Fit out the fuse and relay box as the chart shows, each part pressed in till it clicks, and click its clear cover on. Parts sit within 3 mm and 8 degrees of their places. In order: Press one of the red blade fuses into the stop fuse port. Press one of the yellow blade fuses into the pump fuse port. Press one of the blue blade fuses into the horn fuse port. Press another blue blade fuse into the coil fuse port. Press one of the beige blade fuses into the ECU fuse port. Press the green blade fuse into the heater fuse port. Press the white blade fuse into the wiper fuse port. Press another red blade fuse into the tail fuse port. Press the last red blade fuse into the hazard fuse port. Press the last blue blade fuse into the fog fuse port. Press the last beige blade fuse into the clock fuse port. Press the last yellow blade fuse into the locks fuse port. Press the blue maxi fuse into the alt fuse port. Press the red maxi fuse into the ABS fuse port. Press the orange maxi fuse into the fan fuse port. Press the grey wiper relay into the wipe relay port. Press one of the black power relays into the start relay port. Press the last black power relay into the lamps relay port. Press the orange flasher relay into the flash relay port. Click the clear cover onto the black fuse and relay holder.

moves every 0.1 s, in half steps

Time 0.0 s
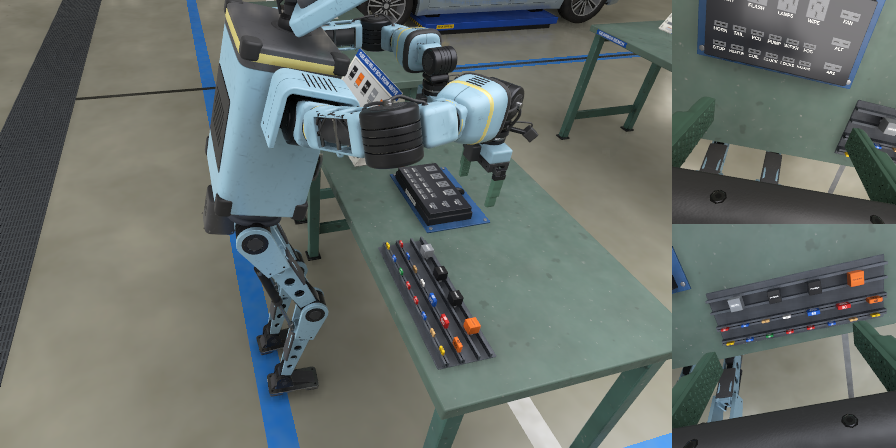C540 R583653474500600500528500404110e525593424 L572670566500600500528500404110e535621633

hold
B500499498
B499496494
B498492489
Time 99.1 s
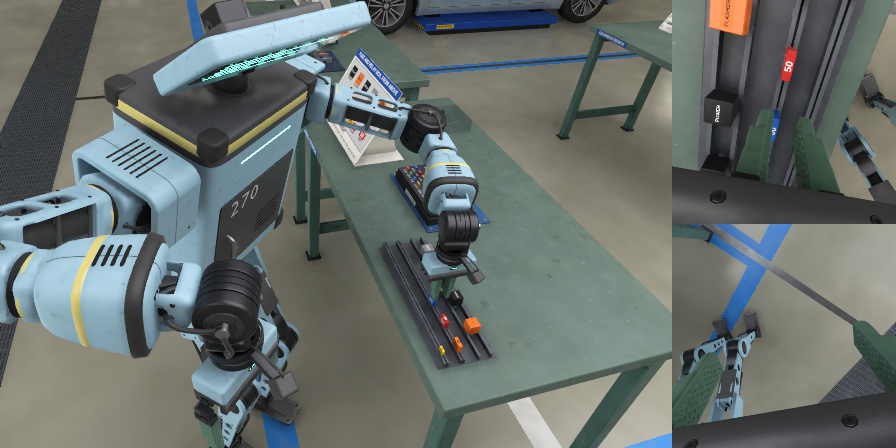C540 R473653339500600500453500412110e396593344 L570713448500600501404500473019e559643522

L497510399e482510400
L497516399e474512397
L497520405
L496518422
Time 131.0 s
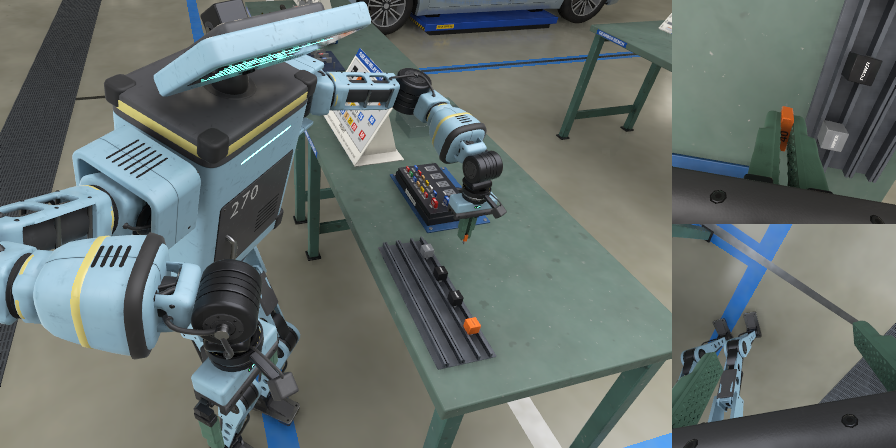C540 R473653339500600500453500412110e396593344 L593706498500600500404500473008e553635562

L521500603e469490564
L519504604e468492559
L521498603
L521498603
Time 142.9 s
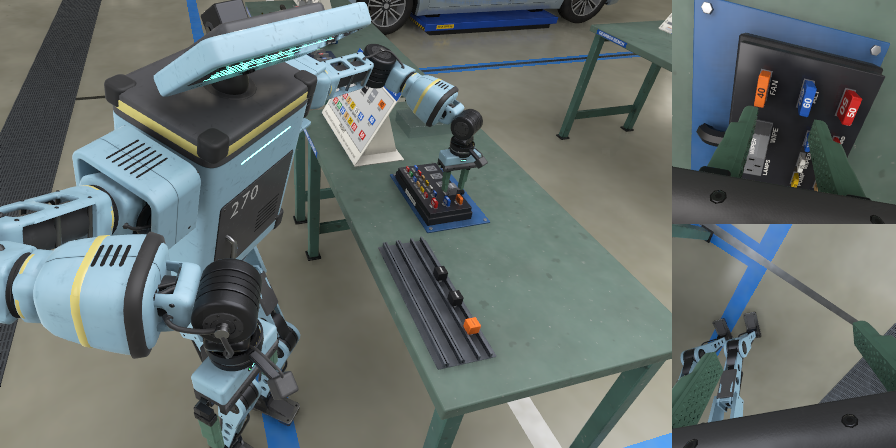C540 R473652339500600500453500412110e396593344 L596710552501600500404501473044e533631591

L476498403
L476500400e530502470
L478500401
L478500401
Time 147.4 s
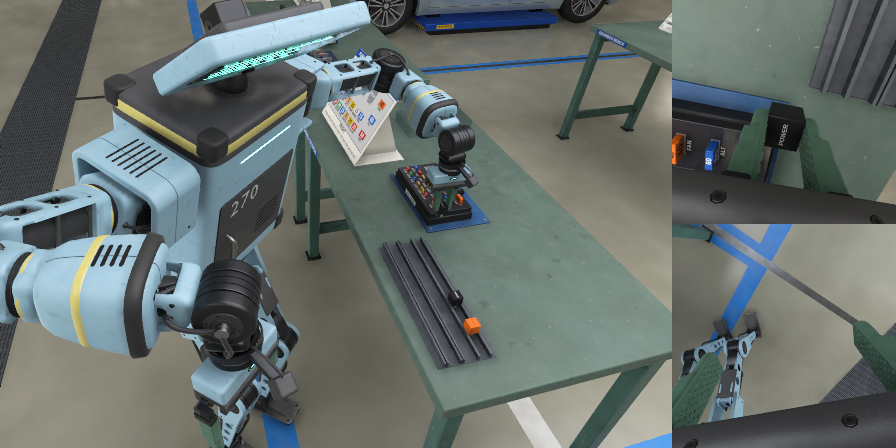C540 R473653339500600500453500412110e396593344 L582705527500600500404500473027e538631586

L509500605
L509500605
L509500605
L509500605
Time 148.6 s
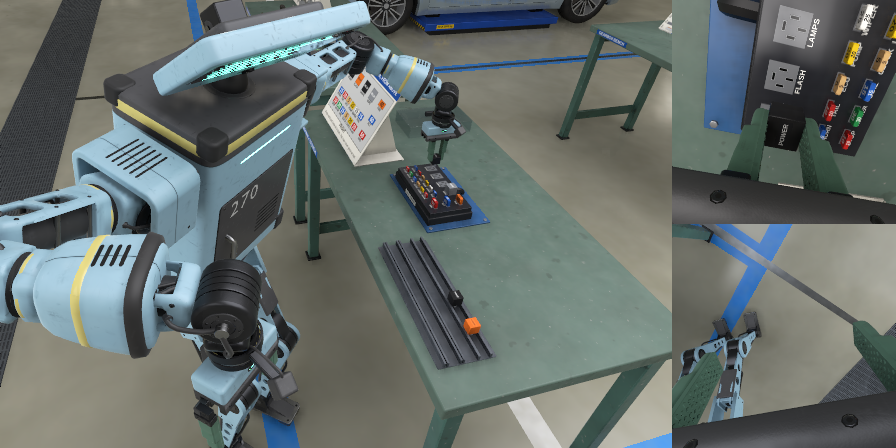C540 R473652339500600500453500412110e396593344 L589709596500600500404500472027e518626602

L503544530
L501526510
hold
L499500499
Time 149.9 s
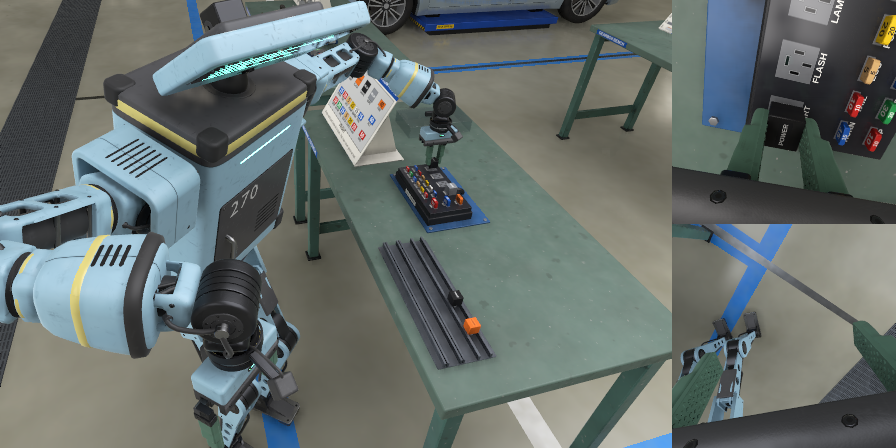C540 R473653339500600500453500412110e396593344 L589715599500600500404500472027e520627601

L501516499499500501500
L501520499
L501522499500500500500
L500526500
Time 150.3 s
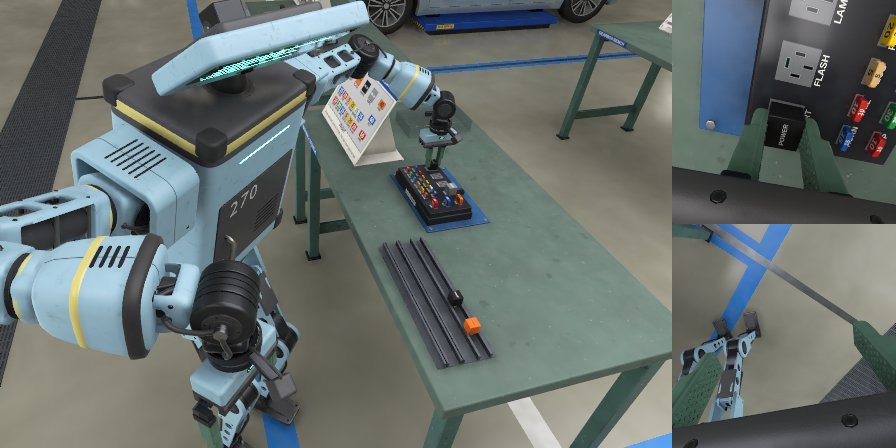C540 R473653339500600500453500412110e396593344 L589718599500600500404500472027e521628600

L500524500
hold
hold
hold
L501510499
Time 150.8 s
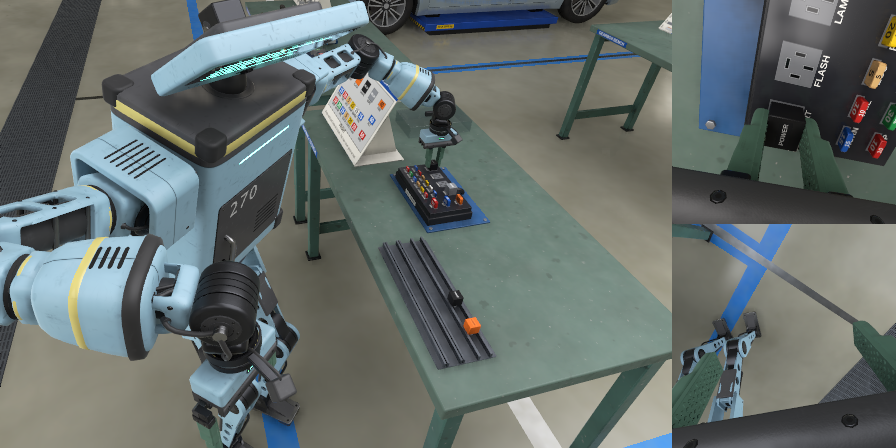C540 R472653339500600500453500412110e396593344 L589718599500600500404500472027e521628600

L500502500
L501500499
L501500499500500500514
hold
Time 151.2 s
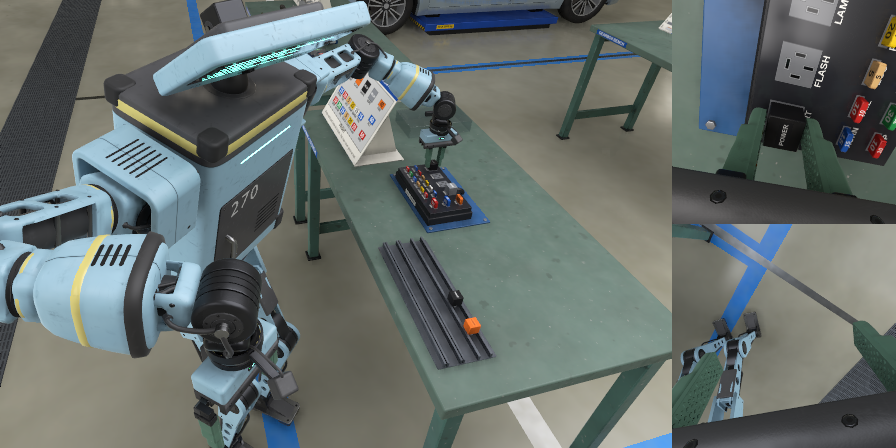C540 R473652339500600500453500412110e396593344 L589717599500600500404500472031e521628600

L500500500
hold
L500496500
L500478497
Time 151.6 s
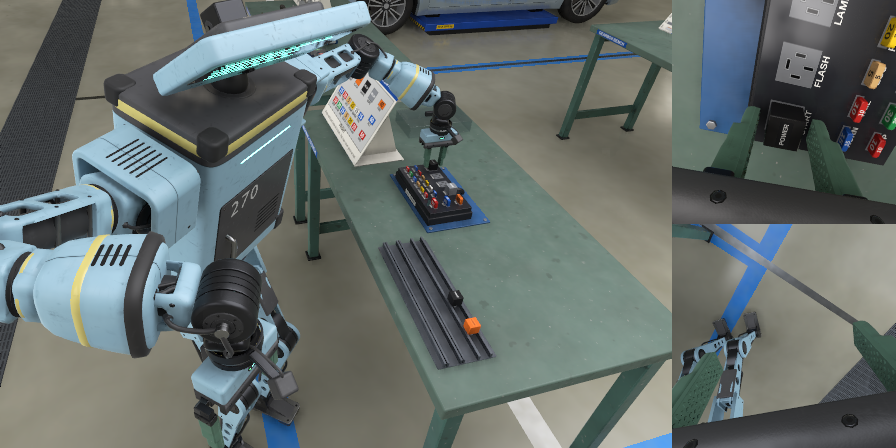C540 R473652339500600500453500412110e396593344 L589717599500600500404500472041e521628600

L501462489
L498464459
L498476429500500500503
L497488408
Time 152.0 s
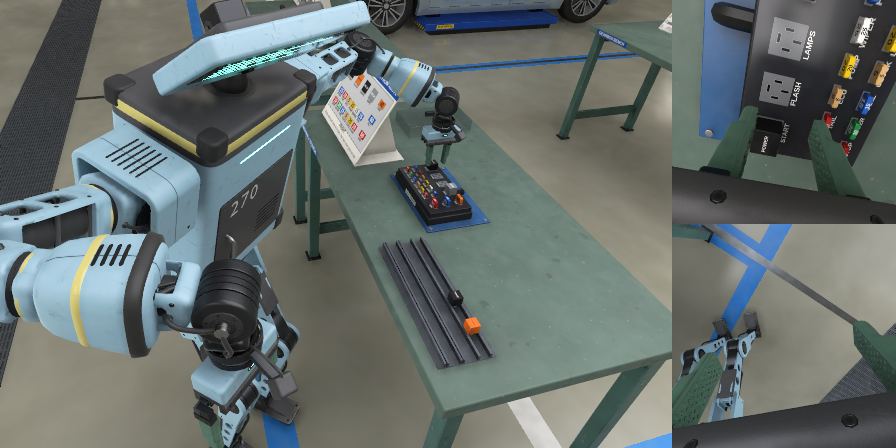C540 R473652339500600500453500412110e396593344 L589710588500600500404500472044e519626601

L498496397
L496500395499500501500
L496502395
L496502395
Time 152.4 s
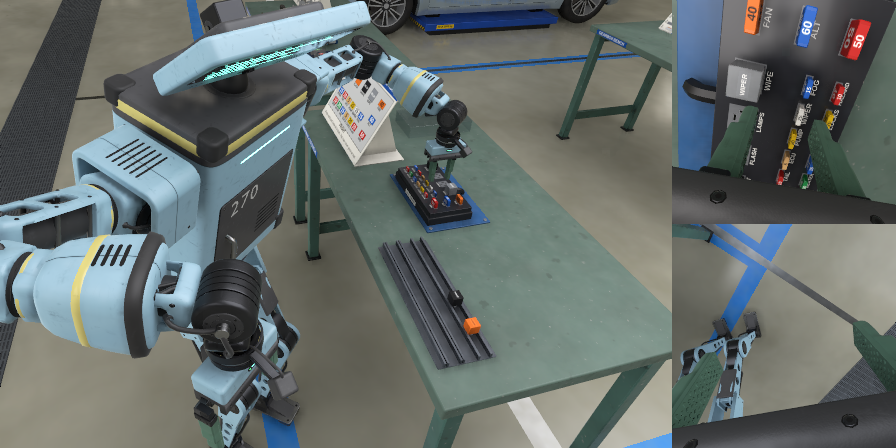C540 R473652339500600500453500412110e396593344 L588710565500600500404500472044e523628599

L496500395
L498500394500502500500
L496500395
L496500395e546510461
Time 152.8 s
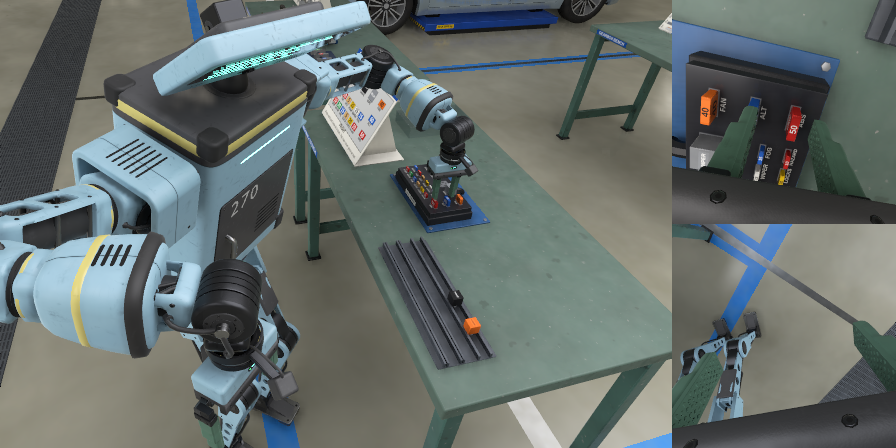C540 R473652339500600500453500412110e396593344 L587710542500600500404500473044e532632592

L498500397e546512455
L498498394e546516450
L495502396
L496504398
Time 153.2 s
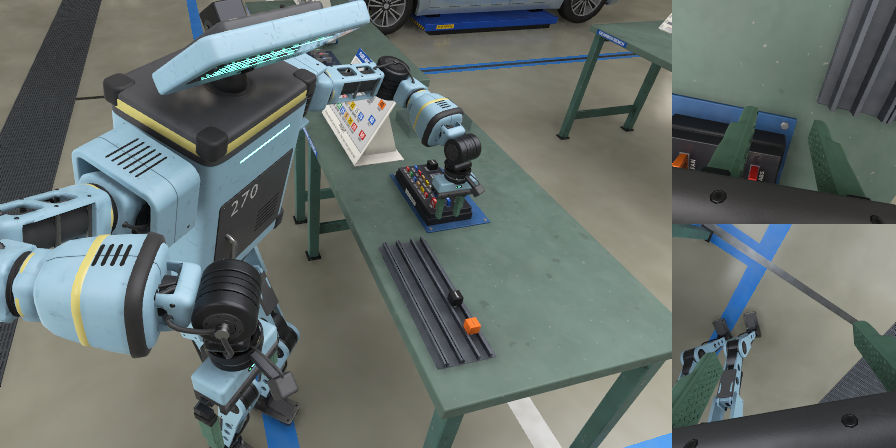C540 R473653339500600500453500412110e396592344 L586710519500600501404500473044e542635581

L496500395
L496498395
L496500395499502499500e540512425
L496506395e537510422
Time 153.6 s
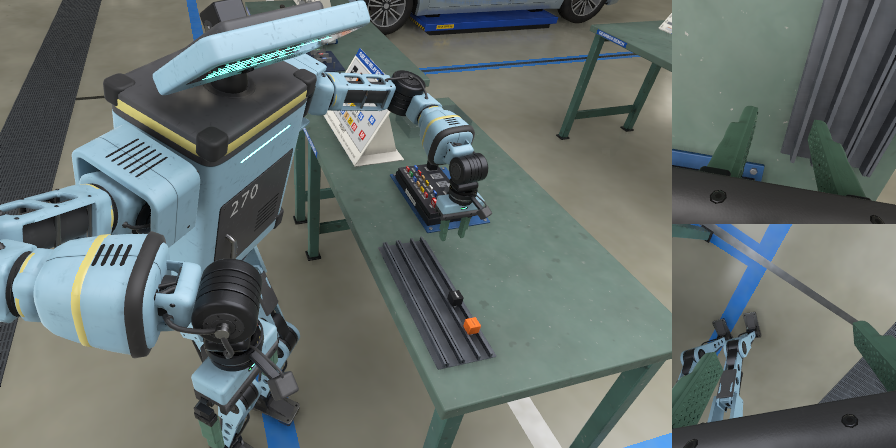C540 R473652339500600500453500412110e396592344 L585710495500600500404500474044e551639565

L496512395
L496516398
L496520398
L496524401
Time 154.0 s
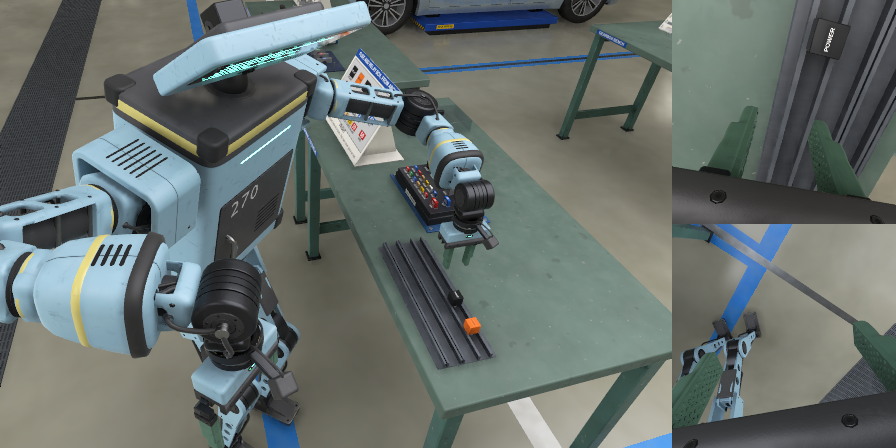C540 R473652339500600500453500412110e396593344 L584714472500600500404500474044e557643545

L497526405
L498522423
L498518445e501506445
L498510472
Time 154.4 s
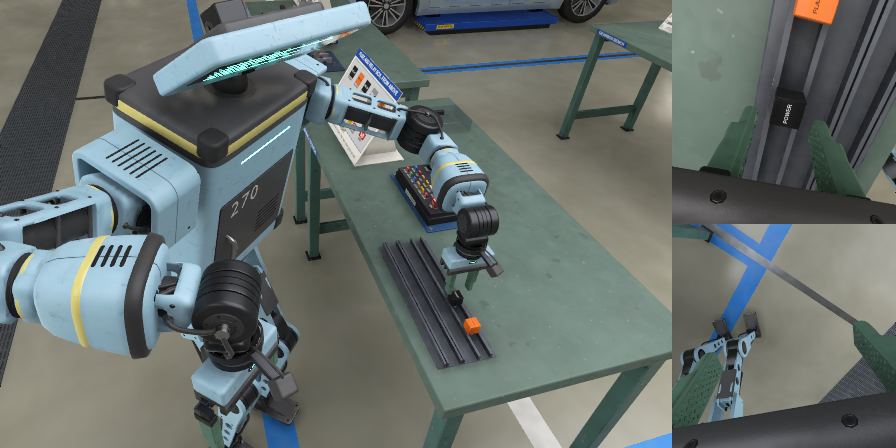C540 R473653339500600500453500412110e396593344 L584718458500600500404500474044e558647529

hold
hold
hold
hold
L501500501
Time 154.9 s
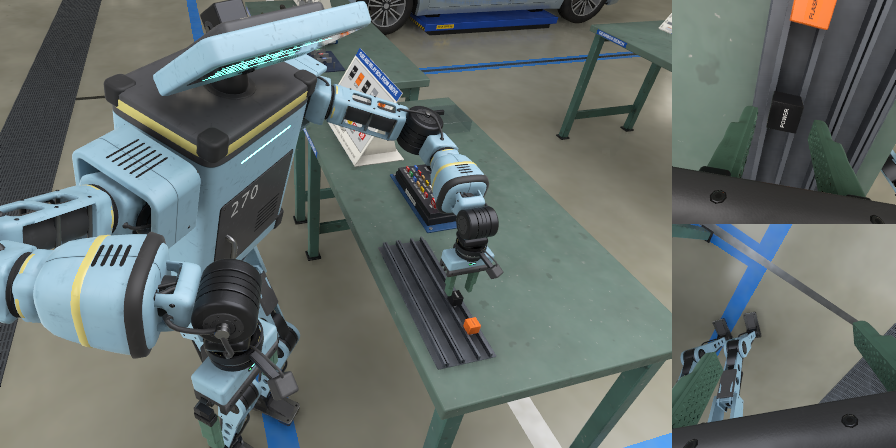C540 R473653339500600500453500412110e396593344 L584718457500600500404500474044e558647528

hold
hold
hold
L500516500
L500532500
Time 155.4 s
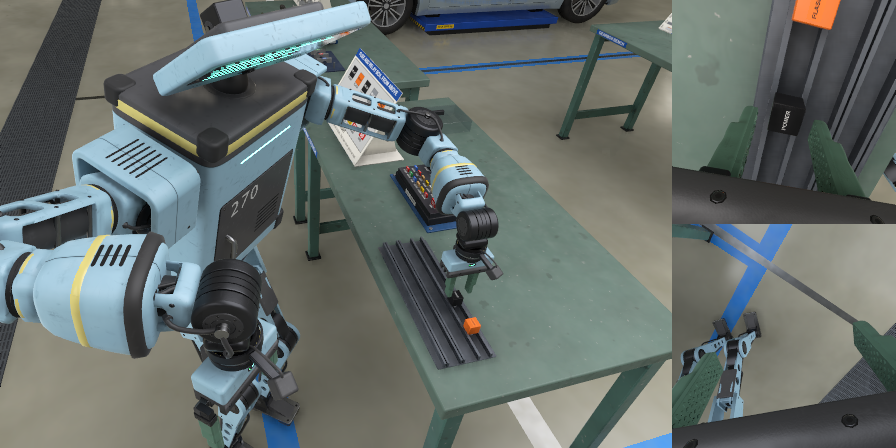C540 R473652339500600500453500412110e396593344 L584721457500600500404500474044e558647528

L499536499
L500528500
L500518500
L500512500
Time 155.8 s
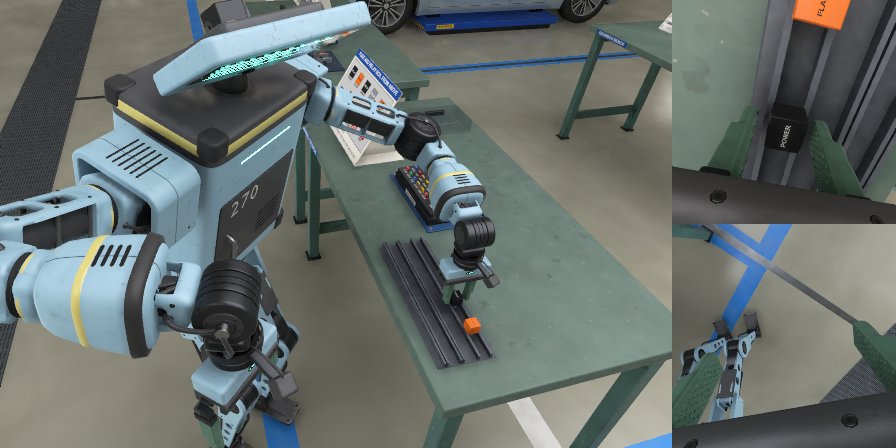C540 R473652339500600500453500412110e396593344 L584726457500600500404500474044e557651526

hold
hold
L500498500499500501460
L500498500499500501460
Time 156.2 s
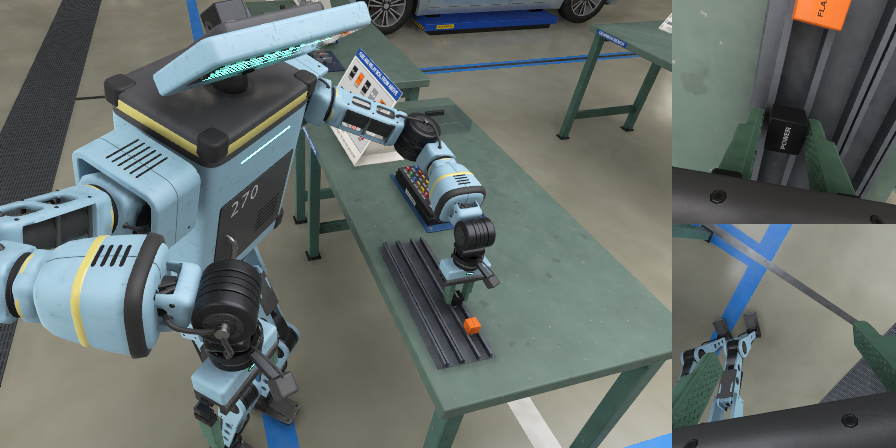C540 R473652339500600500453500412110e396593344 L584726457500600500404500474028e557651526

L500500500500500500466
hold
L500496500
L500474500
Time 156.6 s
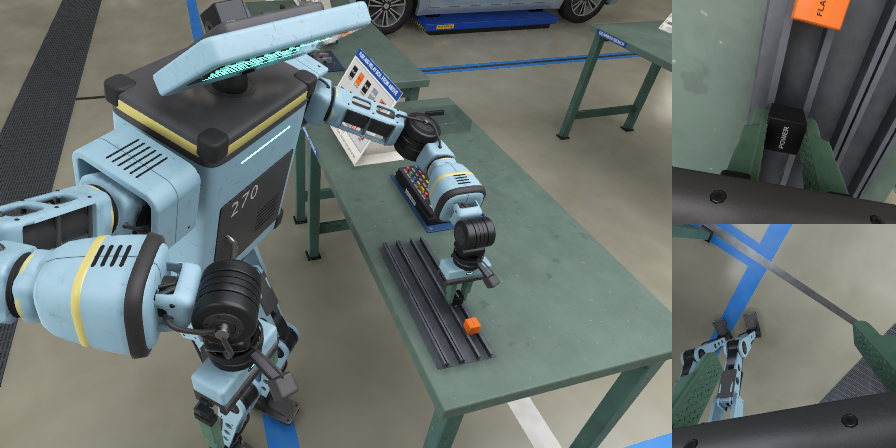C540 R473653339500600500453500412110e396593344 L584726457500600500403500474027e557651526

L501448501
L502424517
L504416537e509454543
L506432563
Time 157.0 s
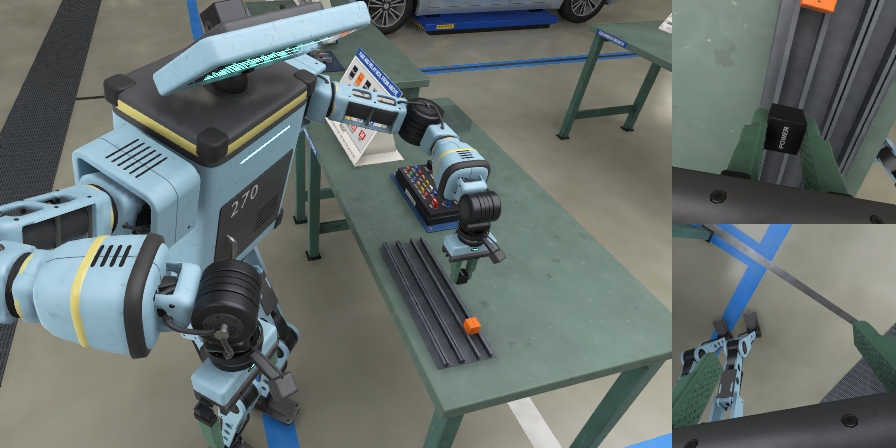C540 R473652339500600500453500412110e396593344 L584709463501600499403500474027e559643533

L509460587
L510482600
L511492604
L509500605
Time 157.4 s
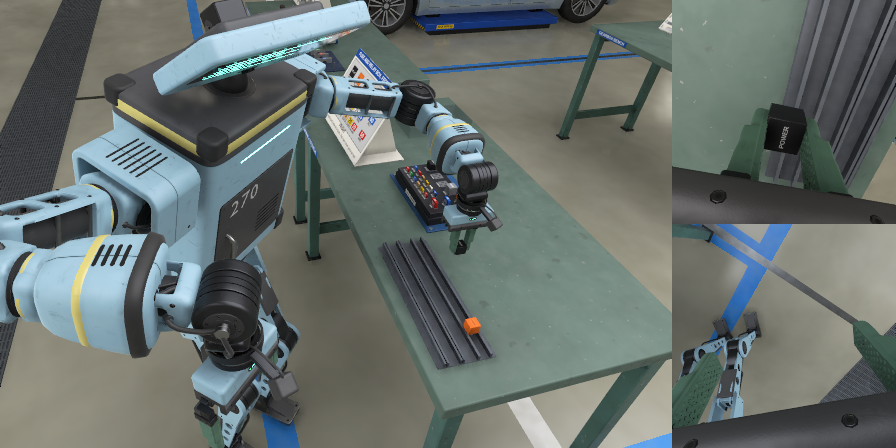C540 R473653339500600500453500412110e396593344 L587705485500600499403500474027e556640552

L509500605e472484582
L510500602e470482576
L511500604e466486572
L511500604501498501500e462486568
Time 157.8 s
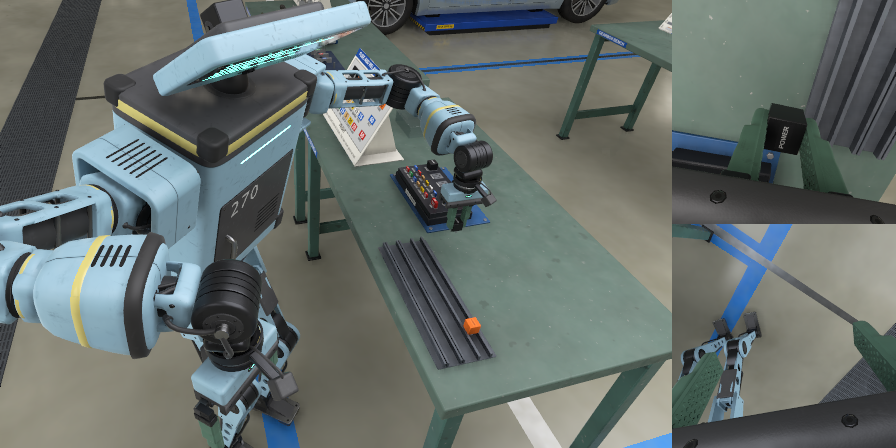C540 R473653339500600500453500412110e396593344 L589705505500600499403500474027e549637570

L511500604
L509500605
L509502605
L511500604
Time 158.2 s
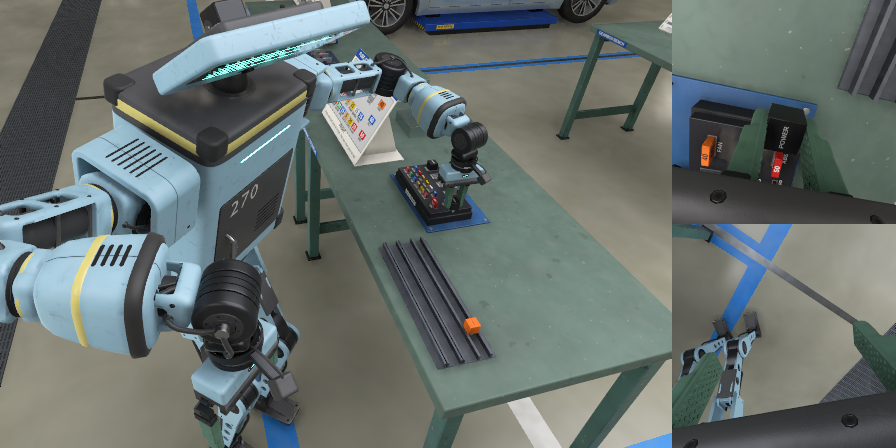C540 R473653339500600500453500412110e396592344 L591705531499600500404499473027e540634583

L512500605
L511500604501498499500
L510500602
L509500605
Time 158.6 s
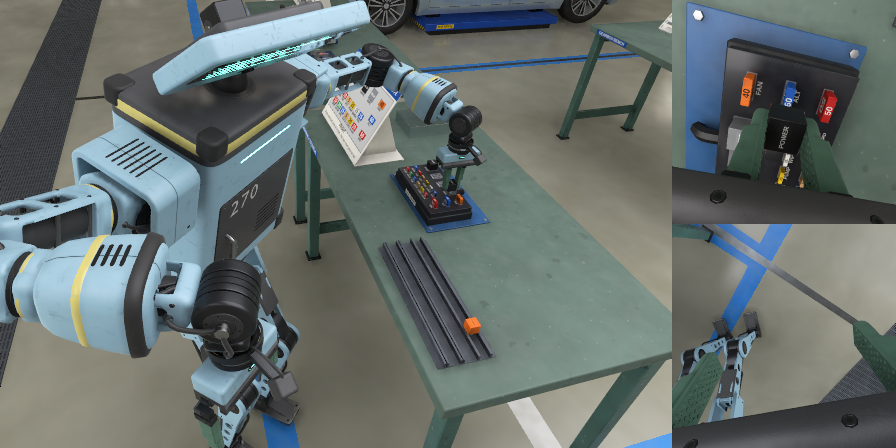C540 R473653339500600500453500412110e396592344 L594706554500600500404500472027e532631592

L511504604
L511516601
L509528590
L504538561
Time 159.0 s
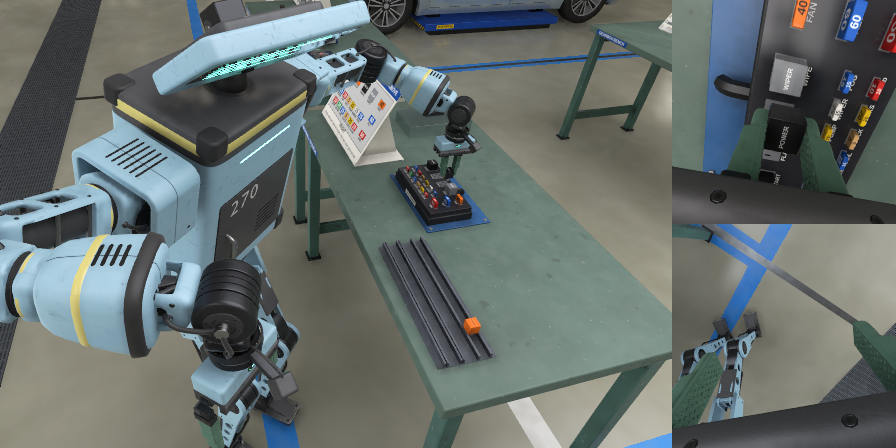C540 R473652339500600500453500412110e396592344 L596710575500600500404500472027e527630596

L503542530
L501528507
L500508500
hold
hold
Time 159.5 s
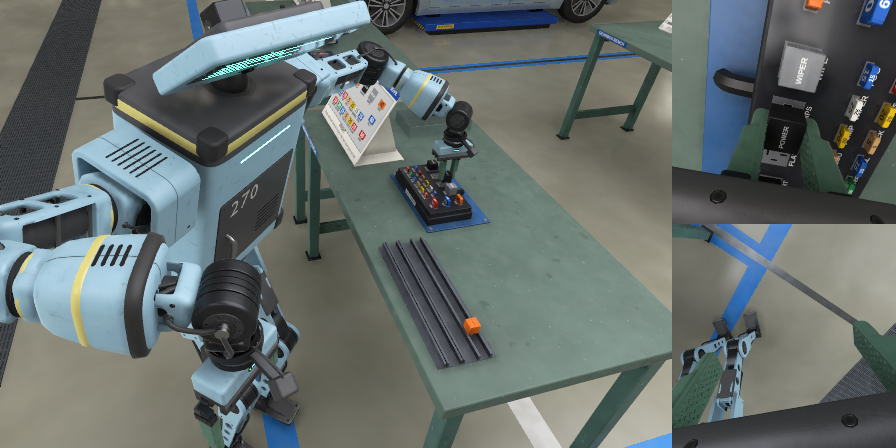C540 R473652339500600500453500412110e396592344 L596715577500600500404500472027e527631595

hold
L500504500
L497506500
L497508500
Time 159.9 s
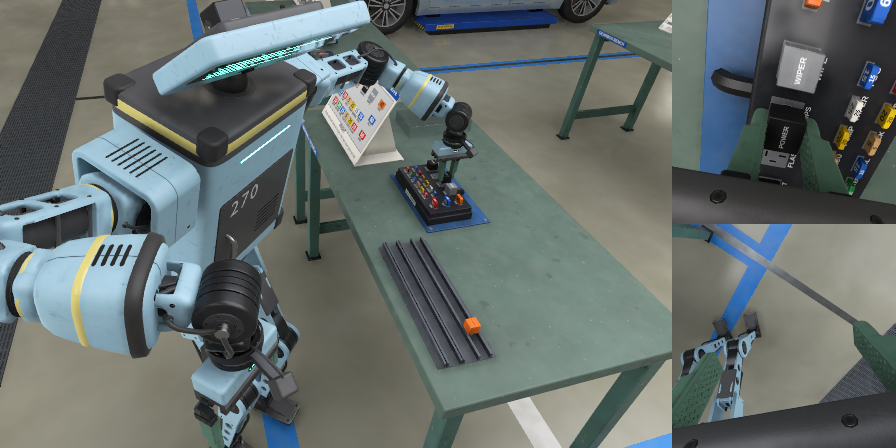C540 R473653339500600500453500412110e396592344 L596716577500600500404500472027e527631595

L500508500
L500512500
L500516500
L503518500
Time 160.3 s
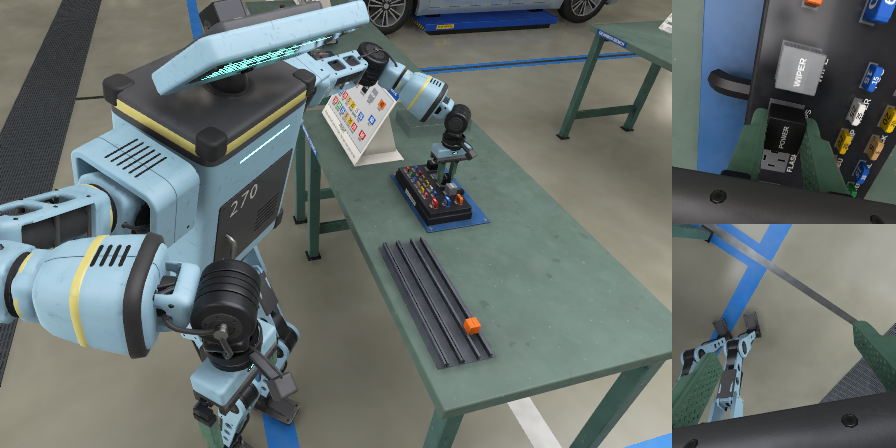C540 R473653339500600500453500412110e396592344 L596717577500600500404500472027e528631595

L503520500
L500524500
L500528500
hold
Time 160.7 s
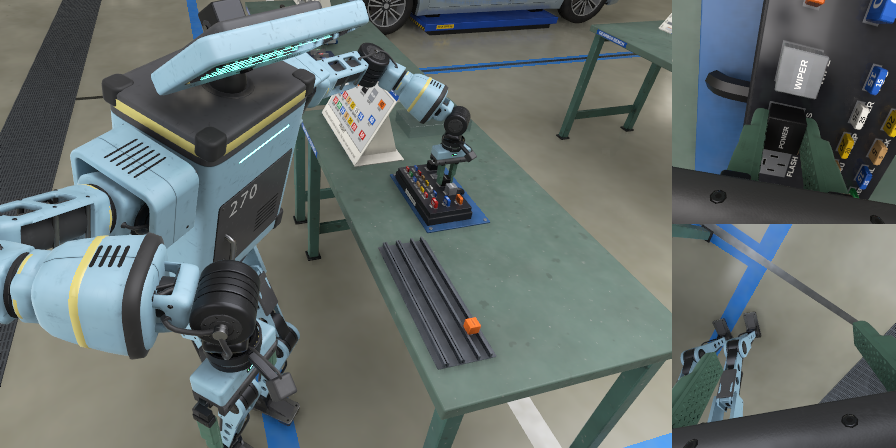C540 R473653339500600500453500412110e396592344 L596719577500600500404500472027e528632595

hold
hold
L501510499
L503502500
L501500499
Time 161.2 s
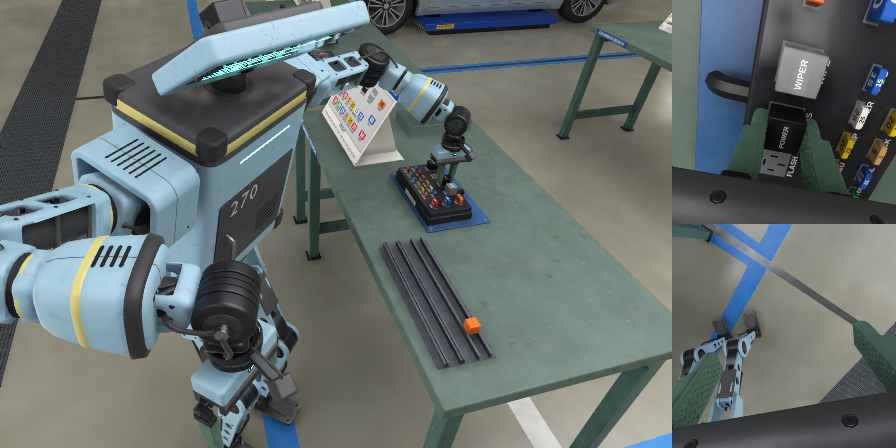C540 R473653339500600500453500412110e396593344 L596719577500600500404500472027e528632595

L501500499500500500514
hold
hold
hold
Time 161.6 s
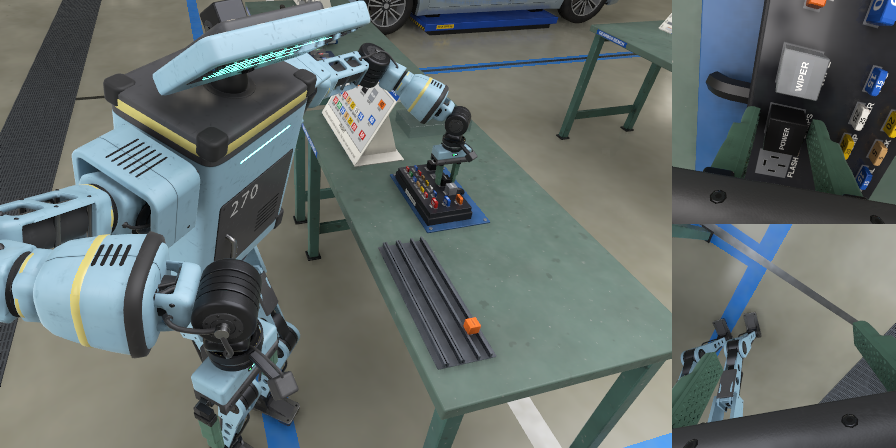C540 R473652339500600500453500412110e396592344 L596719577500600500404500472041e528632595

L500496500
L500476500
L500456494
L497458470
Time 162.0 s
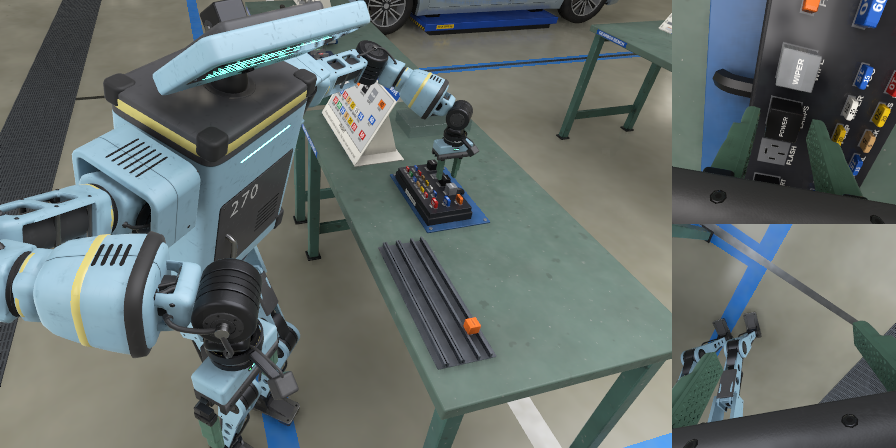C540 R473652339500600500453500412110e396592344 L596712576500600500404500472041e527631596

L499472439500500500503
L498486412
L496494398e526506479
L496498395e534506472
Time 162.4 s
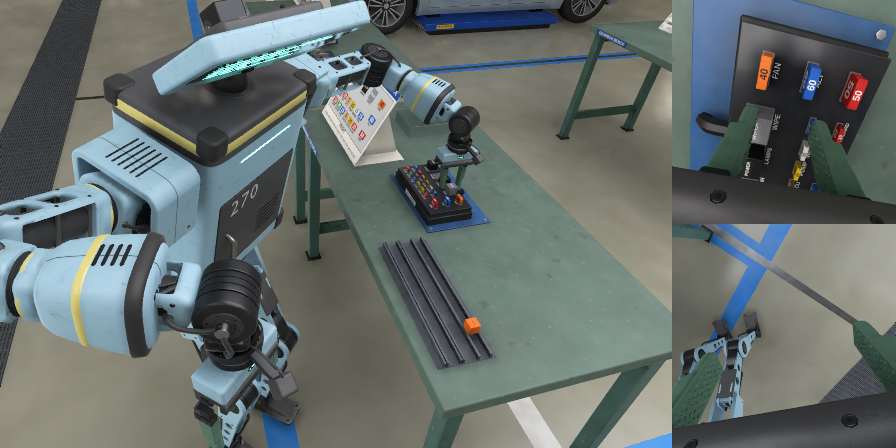C540 R473652339500600500453500412110e396592344 L595709556500600500404500472044e530631593

L496500395
L493502395
L496500395500502500500
L496500395
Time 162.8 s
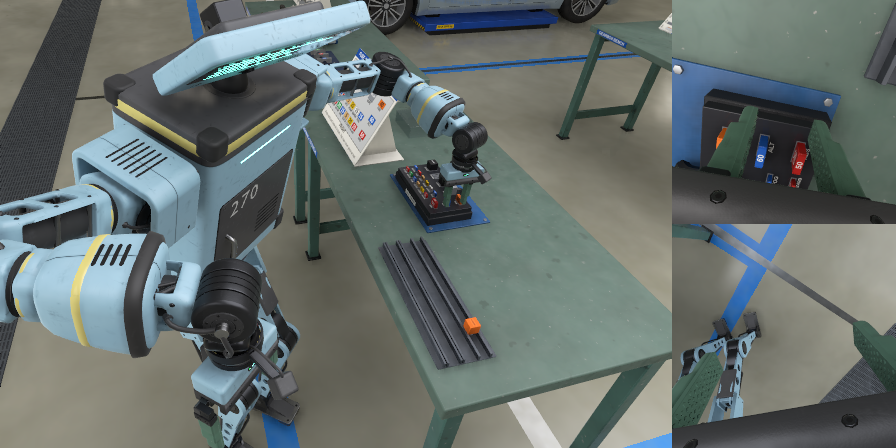C540 R473652339500600500453500412110e396593344 L594709533500600500404500473044e539634585

L496500395
L495500394e542510442
L495500394
L496500395
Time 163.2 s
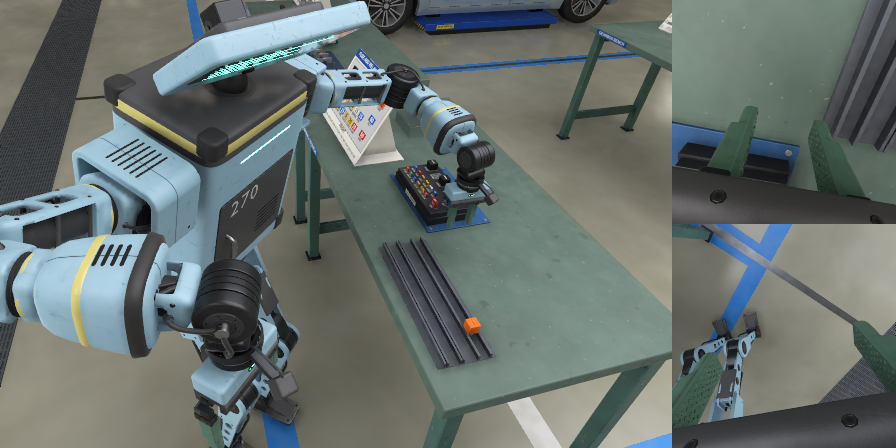C540 R473652339500600500453500412110e396593344 L593709509500600500404500473044e548637572

L498500394
L496500395
L495500394e530508421
L496500395e528506415
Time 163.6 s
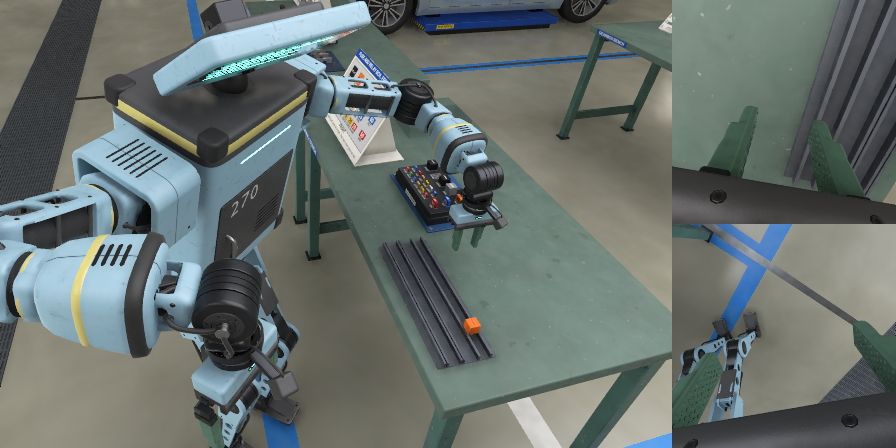C540 R473652339500600500453500412110e396593344 L592709486500600500404500473044e556640554

L496502395500502500500e522508412
L496506395e514510409
L495510394e509512406
L495516396e503514402
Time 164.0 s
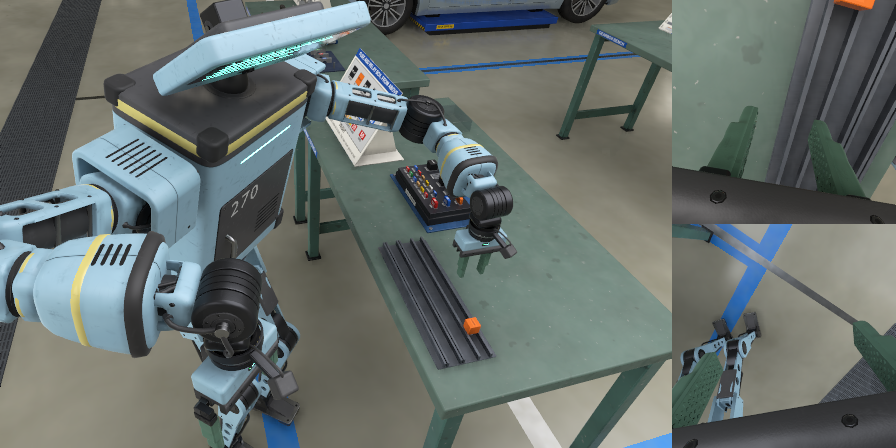C540 R473652339500600500453500412110e396593344 L591711462500600500404500474044e559642534

L495524396e495516399
L497524399
L497526405
L496524422
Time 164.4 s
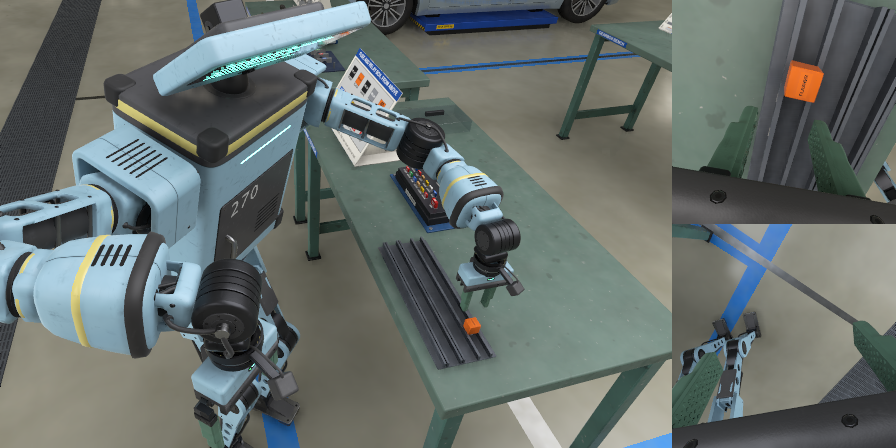C540 R473653339500600500453500412110e396593344 L590717441499600501404499474044e556646510

L497516443
L498508472
hold
L501502501
